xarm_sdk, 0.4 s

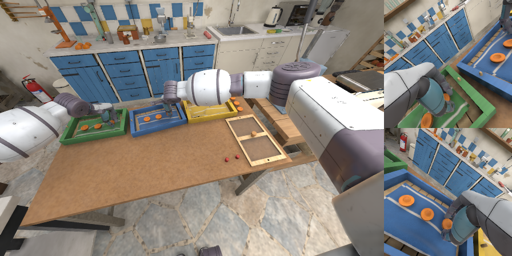R 827 4 35, 0 0 -100, 99 13 0, 30, tips 21 32 154, 30 84 154, 5 83 154. L 821 340 33, -1 0 -100, -98 20 1, 22, tips 22 -33 154, 30 -69 154, 5 -82 154. Base. Head -12 50. Camera 207 -16 601, 63 -13 -77, -21 -98 0
right.set_servo_cartesian([827.2, 3.8, 35.3, 179.8, -0.1, 97.6])
right.set_gripper_position(217)
right.move_thumb(21.3, 32.4, 153.5)
right.move_index(30.3, 83.7, 154.5)
right.move_middle(5.3, 82.7, 154.3)
left.set_servo_cartesian([820.9, 340.0, 32.8, 179.7, 0.0, -101.4])
left.set_gripper_position(158)
left.move_thumb(21.9, -32.9, 153.6)
left.move_index(30.0, -69.0, 154.2)
left.move_middle(5.4, -82.0, 154.5)
base.move(0.0, 0.0, 0.0)
head.move(-12.0, 50.0)

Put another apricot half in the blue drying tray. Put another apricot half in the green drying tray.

right.set_servo_cartesian([827.3, 4.0, 33.6, 179.8, -0.1, 97.6])
right.set_gripper_position(111)
right.move_thumb(21.6, 35.8, 153.2)
right.move_index(30.2, 80.5, 153.8)
right.move_middle(5.4, 81.8, 154.1)
left.set_servo_cartesian([821.1, 339.4, 31.7, 179.7, 0.0, -101.4])
left.set_gripper_position(55)
left.move_thumb(22.0, -36.0, 153.1)
left.move_index(30.0, -68.1, 154.0)
left.move_middle(5.6, -80.1, 153.7)
base.move(0.0, 0.2, 0.0)
